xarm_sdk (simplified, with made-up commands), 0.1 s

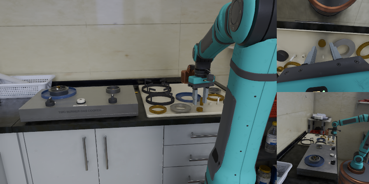R 451 -72 53, 0 1 -100, -26 96 1, 43. Camera -461 302 402, 95 -9 -30, -10 -99 -2
arm.set_servo_cartesian([451.0, -71.8, 53.2, 179.6, 0.1, -164.7])
arm.set_gripper_position(336)

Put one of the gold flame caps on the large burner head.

arm.set_servo_cartesian([450.9, -75.9, 51.5, 180.1, -0.1, -164.8])
